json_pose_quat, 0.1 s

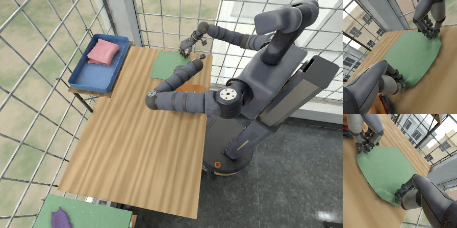R 553 -95 24, 0 0 -100, 58 81 0, 0, tips 14 37 125, 22 51 126, 3 52 125, -13 47 121, -28 49 109. L 449 71 25, 0 0 -100, -100 -10 0, 0, tips 15 -39 125, 22 -52 126, 3 -52 126, -13 -47 121, -28 -49 109. Base. Camera -19 641 934, 32 -32 -89, -73 -68 -2
{"right": {"position": [0.553, -0.095, 0.024], "rotation": [0.001, 0.305, 0.952, 0.000], "gripper": 0.000, "thumb": [0.014, 0.037, 0.125], "index": [0.022, 0.051, 0.126], "middle": [0.003, 0.052, 0.125], "ring": [-0.013, 0.047, 0.121], "little": [-0.028, 0.049, 0.109]}, "left": {"position": [0.449, 0.071, 0.025], "rotation": [0.002, -0.741, 0.671, -0.001], "gripper": 0.000, "thumb": [0.015, -0.039, 0.125], "index": [0.022, -0.052, 0.126], "middle": [0.003, -0.052, 0.126], "ring": [-0.013, -0.047, 0.121], "little": [-0.028, -0.049, 0.109]}, "base": [0.000, 0.000, 0.000]}

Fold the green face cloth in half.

{"right": {"position": [0.531, -0.110, 0.023], "rotation": [-0.001, 0.304, 0.953, -0.001], "thumb": [0.020, 0.073, 0.107], "index": [0.019, 0.030, 0.115], "middle": [0.005, 0.042, 0.120], "ring": [-0.013, 0.046, 0.121]}, "left": {"position": [0.427, 0.056, 0.025], "rotation": [0.001, -0.742, 0.670, 0.000], "thumb": [0.020, -0.075, 0.106], "index": [0.019, -0.031, 0.117], "middle": [0.005, -0.042, 0.121]}}
